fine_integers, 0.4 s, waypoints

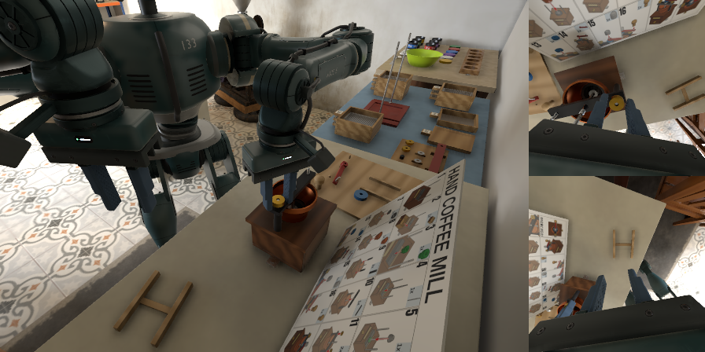R 496 -118 274, 0 -1 -100, -50 -86 1, 40. L 489 107 179, -1 0 -100, 2 -100 0, 31. Base. Camera 804 -62 512, -72 32 -62, 42 91 -2
49598,-11806,27351,30269,-8167,-12,3956,48885,10682,17851,-31411,-292,191,3141,0,0,0

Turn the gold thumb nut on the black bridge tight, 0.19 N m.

49613,-11814,27293,30264,-8165,-19,3956,48895,10653,17921,-27991,-14194,183,3141,2,-5,0
